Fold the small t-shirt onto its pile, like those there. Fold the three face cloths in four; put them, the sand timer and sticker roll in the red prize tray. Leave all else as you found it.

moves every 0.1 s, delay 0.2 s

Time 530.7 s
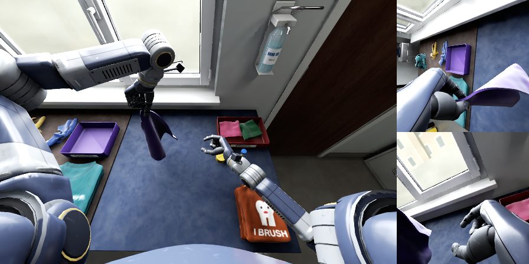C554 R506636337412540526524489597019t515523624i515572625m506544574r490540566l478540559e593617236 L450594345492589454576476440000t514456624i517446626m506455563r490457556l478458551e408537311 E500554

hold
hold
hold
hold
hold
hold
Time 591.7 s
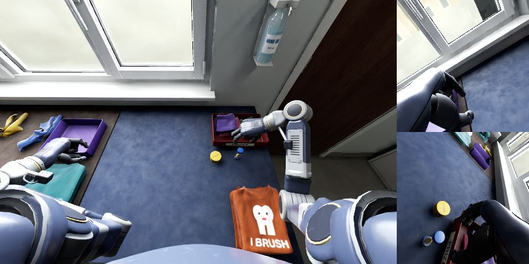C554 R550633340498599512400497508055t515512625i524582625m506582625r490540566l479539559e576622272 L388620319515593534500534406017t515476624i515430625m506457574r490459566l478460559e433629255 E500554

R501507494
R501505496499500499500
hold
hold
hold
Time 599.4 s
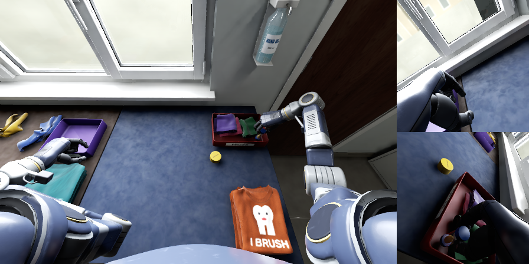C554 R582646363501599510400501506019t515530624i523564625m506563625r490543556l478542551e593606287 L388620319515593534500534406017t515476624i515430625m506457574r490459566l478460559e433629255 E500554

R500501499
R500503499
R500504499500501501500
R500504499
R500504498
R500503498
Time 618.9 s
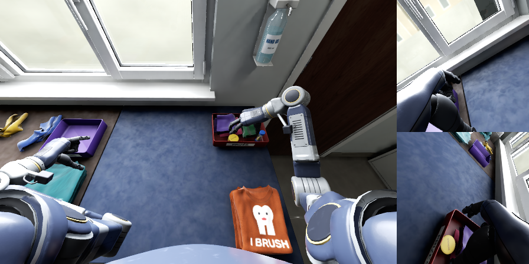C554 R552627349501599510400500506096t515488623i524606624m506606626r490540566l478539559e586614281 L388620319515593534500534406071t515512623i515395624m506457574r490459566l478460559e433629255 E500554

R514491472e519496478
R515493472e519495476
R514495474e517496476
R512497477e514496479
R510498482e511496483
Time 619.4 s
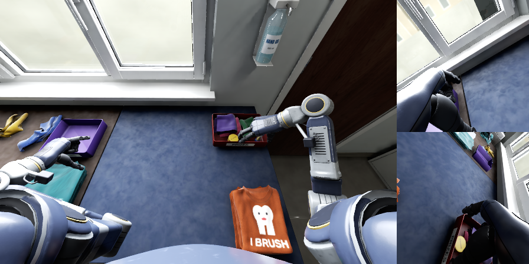C554 R559623334501599510400500506096t515488623i524606624m506606626r490540566l478539559e595614269 L388620319515593534500535406071t515512623i515395624m506457574r490459566l478460559e433629255 E500554

R508499487e508496487
R505499492e504497492
Re502499497
hold
hold
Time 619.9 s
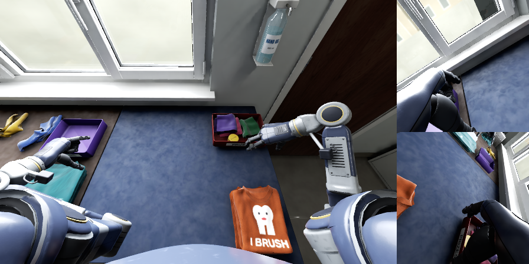C554 R564622325501599510400500506096t515488623i524606624m506606626r490540566l478539559e600612260 L388620319515593534500534406071t515512623i515395624m506457574r490459566l478460559e433629255 E500554

hold
hold
hold
hold
hold
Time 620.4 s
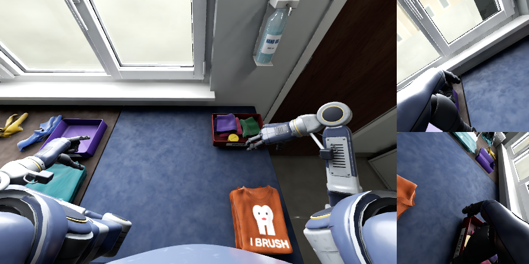C554 R564622325501600510400500506096t515488623i524606624m506606626r490540566l478539559e600612260 L388620319515593534500534406071t515512623i515395624m506457574r490459566l478460559e433629255 E500554

hold
hold
hold
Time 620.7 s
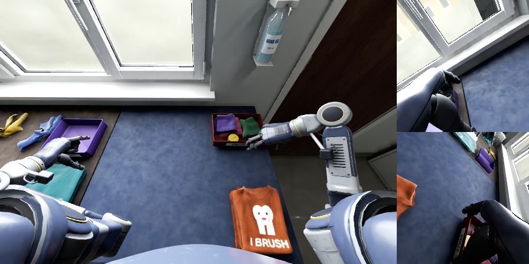C554 R564622325501600510400500506096t515488623i524606624m506606626r490540566l478539559e600612260 L388620319515593534500534406071t515512623i515395624m506457574r490459566l478460559e433629255 E500554

hold
hold
hold
hold
hold
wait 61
done
